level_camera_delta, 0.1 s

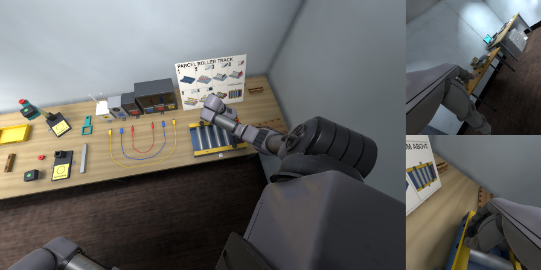R 153 845 455, 0 100 0, 100 0 5, 24, tips 15 26 124, 22 64 126, 5 65 126, -12 42 56, -28 39 51. L -486 627 -348, 4 89 -45, 36 41 84, 96, tips 15 12 123, 26 -105 124, 5 -106 125, -16 -106 122, -40 -102 103. Base. Head -60 68. Camera 924, 0 93 38, 100 0 0

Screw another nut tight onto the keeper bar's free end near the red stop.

R500500500500478500501t500499500i500499500m500501500r500500500l500500500 L500500500t500500500
